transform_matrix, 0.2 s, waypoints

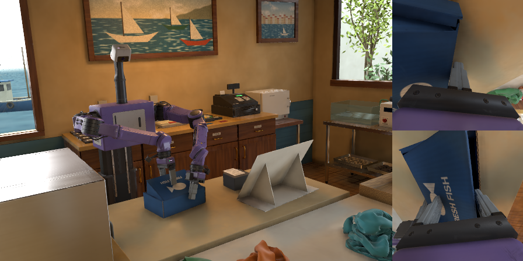R 504 3 120, 19 0 -98, -98 -2 -19, 77. L 632 48 64, 11 -34 -93, 99 5 10, 0. Base. Camera 1961 -887 726, -79 58 -20, 60 80 -5
right matrix: 0.021 -0.982 0.186 0.504 -1.000 -0.020 0.004 0.003 0.000 -0.186 -0.983 0.120; gripper: 0.077
left matrix: -0.018 0.994 0.111 0.632 0.940 0.055 -0.337 0.048 -0.341 0.098 -0.935 0.064; gripper: 0.000
base: 0.000 0.000 0.000

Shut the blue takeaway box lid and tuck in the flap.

right matrix: 0.020 -0.985 0.174 0.493 -1.000 -0.020 0.002 0.002 0.002 -0.174 -0.985 0.106; gripper: 0.076
left matrix: -0.019 0.994 0.110 0.632 0.940 0.055 -0.337 0.048 -0.341 0.097 -0.935 0.063
